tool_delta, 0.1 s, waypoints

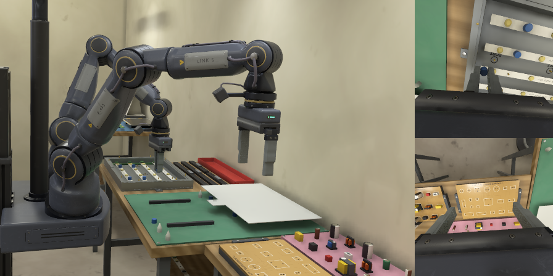R 112 207 1006, 0 100 0, -35 0 94, 110. L -159 396 1748, 0 100 0, -45 0 89, 14. Base. Camera 465, 1 15 99, 100 -6 0

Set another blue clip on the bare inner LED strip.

R499501500500500500500 L477557502500500511486 B500499500
